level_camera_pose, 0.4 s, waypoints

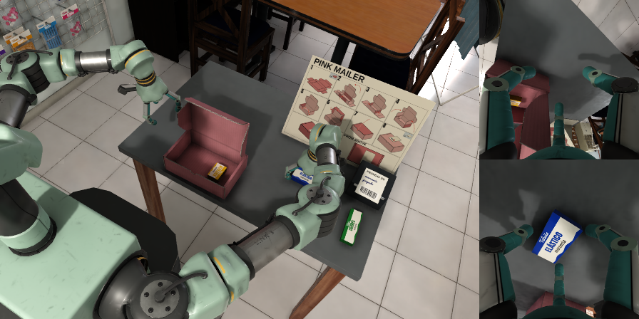R 289 927 637, 0 99 12, -51 10 -85, 92, tips 0 -54 147, 47 27 147, -46 27 147. L -200 816 811, 17 97 15, -55 -3 83, 83, tips 0 50 146, 43 -25 146, -43 -25 146. Base. Camera 1753, 6 80 60, 100 -7 0
R572732409500599512449510415092t500500500i500500500m500500500 L450704453517597515445497583083t500500500i500500500m500500500 B500500500

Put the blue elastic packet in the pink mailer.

R572733409500599512449510415092 L450704453517597515445497583084t500499500
